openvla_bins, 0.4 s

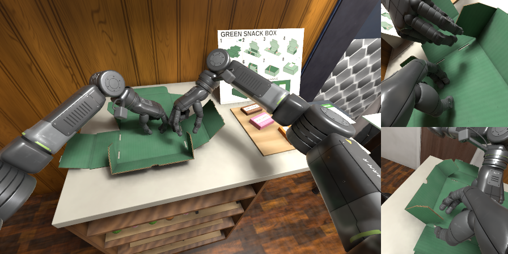R -10 11 532, 0 93 36, -97 9 -22, 35, tips 15 23 124, 24 72 125, 5 73 125, -10 40 63, -22 40 57. L -128 13 601, -5 72 69, -93 23 -30, 24, tips 16 -30 123, 24 -69 124, 6 -67 124, -10 -40 60, -21 -40 55. Base. Head -14 34. Camera 446, 4 -72 -69

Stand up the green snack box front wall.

128 117 124 130 128 128 97 128 128 128 128 128 128 128 128 128 128 128 130 128 128 129 128 128 128 128 128 128 81 127 130 128 128 127 128 128 127 128 128 127 130 127 128 129 128 128 128 128 128
